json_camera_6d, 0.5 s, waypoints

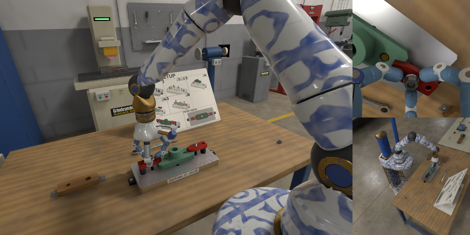R -83 141 623, 5 91 40, -86 25 -45, 27, tips 0 -21 132, 19 11 133, -18 10 132. Base. Camera 449, -4 -91 -41
{"arm": {"position": [-0.083, 0.141, 0.623], "rotation": [0.509, 0.320, -0.799, -0.859, 0.247, -0.448], "gripper": 0.027, "thumb": [0.000, -0.021, 0.132], "index": [0.019, 0.011, 0.133], "middle": [-0.018, 0.010, 0.132]}, "base": [0.000, 0.000, 0.000]}

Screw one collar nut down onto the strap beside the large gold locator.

{"arm": {"position": [-0.083, 0.142, 0.622], "rotation": [0.994, -0.083, 0.069, 0.097, 0.398, -0.912], "gripper": 0.026, "thumb": [0.000, -0.021, 0.132], "index": [0.018, 0.011, 0.132], "middle": [-0.018, 0.010, 0.132]}, "base": [0.000, 0.000, 0.000]}
